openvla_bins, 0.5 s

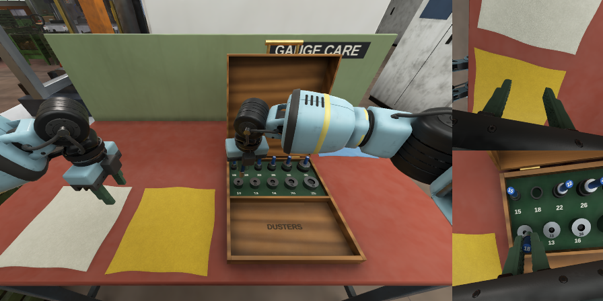R 53 53 544, -2 60 80, 99 -9 9, 12. L -291 104 439, 0 75 66, 0 -66 75, 51. Base. Head 0 41. Camera 517, 0 -75 -66

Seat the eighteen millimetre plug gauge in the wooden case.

145 102 181 128 140 138 0 128 128 128 128 128 128 118 128 128 128 128 128
